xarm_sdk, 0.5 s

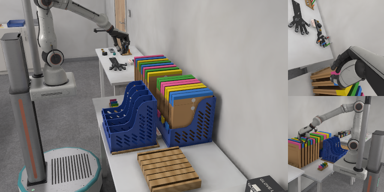R 568 152 372, 22 -23 -95, 81 59 4, 15, tips 21 49 177, 34 84 178, 9 84 178, -14 57 94, -31 55 84. Base. Camera 111 -1868 958, 27 87 -42, 96 -30 0
arm.set_servo_cartesian([567.7, 152.4, 372.0, 177.8, 18.4, 125.5])
arm.set_gripper_position(91)
arm.move_thumb(21.4, 48.5, 177.1)
arm.move_index(33.9, 84.2, 178.2)
arm.move_middle(8.8, 84.5, 177.8)
arm.move_ring(-13.7, 56.7, 93.6)
arm.move_little(-30.6, 55.4, 84.4)
base.move(0.0, 0.0, 0.0)

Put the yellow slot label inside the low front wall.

arm.set_servo_cartesian([551.0, 91.6, 348.5, 176.4, 16.6, 103.4])
arm.set_gripper_position(89)
arm.move_thumb(21.4, 48.3, 177.1)
arm.move_middle(8.8, 85.0, 177.8)
arm.move_ring(-13.8, 57.1, 93.3)
arm.move_little(-30.1, 56.0, 83.8)
base.move(0.0, -0.1, 0.0)
